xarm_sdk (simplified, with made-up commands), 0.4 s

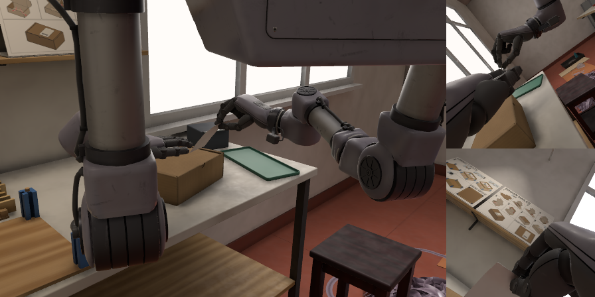R 581 -69 204, 62 56 -55, 41 37 83, 0, tips 15 40 123, 21 50 125, 5 51 124, -12 43 56, -28 41 51. L 450 108 122, 25 -34 -91, -53 74 -42, 29, tips 56 -104 74, 30 -143 97, 5 -153 102, -20 -145 98, -44 -122 85. Base. Camera -412 243 472, 91 -29 -31, -30 -95 3
right.set_servo_cartesian([580.8, -68.9, 204.2, 123.7, -0.2, 131.9])
right.set_gripper_position(0)
right.move_thumb(15.2, 40.3, 123.1)
right.move_index(20.7, 50.2, 125.1)
right.move_middle(5.0, 51.2, 124.0)
right.move_ring(-11.8, 43.2, 56.0)
right.move_little(-27.9, 40.7, 50.6)
left.set_servo_cartesian([450.3, 107.7, 121.8, -155.0, 0.2, -144.2])
left.set_gripper_position(259)
left.move_thumb(55.6, -103.9, 74.4)
left.move_index(30.3, -142.8, 96.9)
left.move_middle(5.0, -153.5, 101.9)
left.move_ring(-20.1, -144.6, 97.7)
left.move_little(-44.2, -121.9, 85.4)
base.move(0.0, 0.0, 0.0)

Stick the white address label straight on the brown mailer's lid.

right.set_servo_cartesian([608.6, -45.1, 200.1, 123.9, -0.2, 132.1])
right.set_gripper_position(4)
right.move_thumb(17.3, 54.5, 117.4)
right.move_index(19.7, 37.7, 119.4)
right.move_middle(5.0, 46.0, 121.4)
right.move_ring(-11.7, 43.2, 56.0)
right.move_little(-27.6, 40.4, 51.0)
left.set_servo_cartesian([479.4, 133.9, 110.0, -155.8, 0.0, -142.1])
left.set_gripper_position(255)
left.move_thumb(55.0, -104.1, 74.1)
left.move_index(30.6, -142.8, 96.8)
left.move_middle(5.0, -153.0, 102.1)
left.move_ring(-19.9, -144.6, 97.8)
left.move_little(-44.2, -121.3, 85.8)
